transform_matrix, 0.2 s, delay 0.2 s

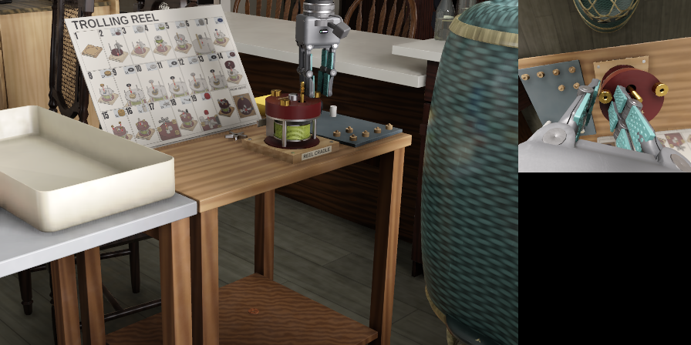R 563 -140 133, 0 0 -100, 49 87 0, 27. Camera -363 1101 473, 62 -71 -33, -75 -66 1
matrix: -0.874 0.485 -0.001 0.563 0.485 0.874 0.004 -0.140 0.003 0.003 -1.000 0.133; gripper: 0.027

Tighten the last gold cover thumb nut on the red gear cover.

matrix: -0.991 -0.137 -0.002 0.564 -0.137 0.991 0.001 -0.139 0.002 0.001 -1.000 0.133; gripper: 0.008
